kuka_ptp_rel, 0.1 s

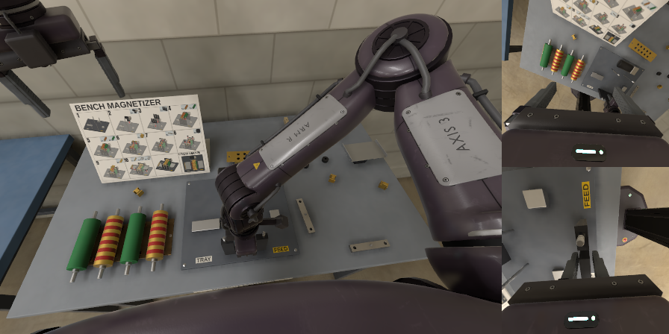R joints 104 5 -124 120 -55 -3 -71, 297 -12 920, 0 0 -100, -100 -1 0, 27. L joints 158 29 -141 95 -82 53 153, 468 249 1292, 0 0 -100, 35 -94 0, 110. Torso joints 809. Base. Camera 129 -7 1511, 58 -7 -81, -12 -99 0

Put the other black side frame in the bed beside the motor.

R: PTP_REL {A1 1.00, A2 0.48, A3 0.90, A4 0.84, A5 -0.59, A6 0.87, A7 0.47}
